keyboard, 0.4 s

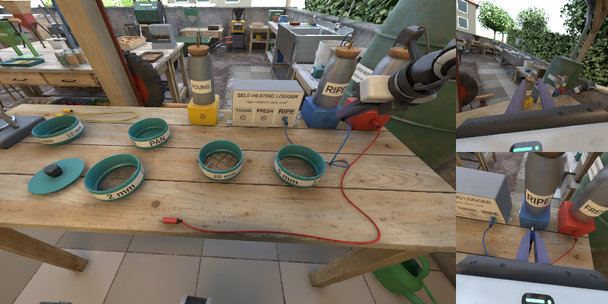R 346 253 422, 1 76 64, 100 0 -3, 11. L -351 -31 316, 68 10 73, 70 -41 -59, 30. Base. Camera 1216, 0 70 72, 100 0 0

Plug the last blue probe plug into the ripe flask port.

R> d2 f27 w9 e1 x11
